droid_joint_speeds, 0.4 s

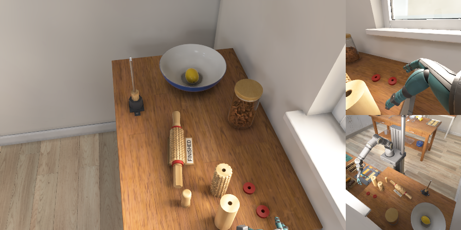R joints -7 39 -13 84 80 44 -42, 630 121 119, -2 69 -72, 100 3 0, 81, tips 13 -10 103, 18 89 104, 3 90 105. Torso joints 573. Base. Camera 336 -124 924, 12 64 -76, 98 -18 1

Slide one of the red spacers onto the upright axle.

[0.16, 0.84, 0.17, -0.91, 0.18, 0.11, 0.11, 0.00, 0.000, 0.000, 0.000, 0.000, 0.000, 0.000, 0.000, 0.000, 0.000, 0.000, 0.000, 0.000, 0.000]
